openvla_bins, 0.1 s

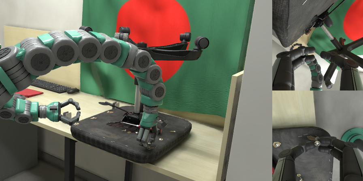R 48 227 1206, -6 97 25, -56 17 -81, 6, tips 0 -13 131, 12 12 131, -12 8 129. L -253 95 1336, 97 1 23, -11 -86 50, 11, tips 0 15 130, 12 -13 131, -12 -14 131. Camera 591, 7 -97 -25

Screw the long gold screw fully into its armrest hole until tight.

128 128 128 128 128 128 38 128 127 127 128 128 128 128 128 128 128 128 128 128 128 128 22 128 128 128 128 128 128 128 128 128
